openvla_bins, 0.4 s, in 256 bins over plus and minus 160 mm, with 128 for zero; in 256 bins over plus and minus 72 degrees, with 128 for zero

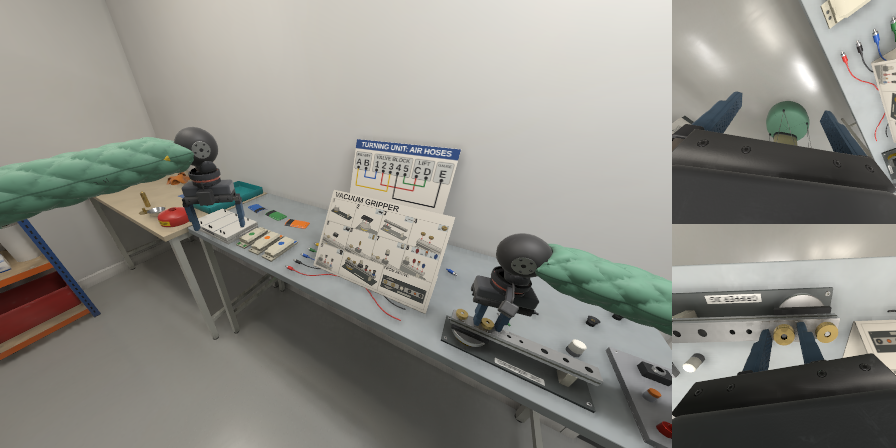R 376 244 554, 0 87 49, -93 -18 31, 36. L -328 0 631, 0 87 49, 99 -8 14, 110. Base. Camera 573, 0 -87 -50

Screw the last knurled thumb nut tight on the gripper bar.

128 128 128 129 117 122 0 128 128 128 128 128 128 255 128 128 128
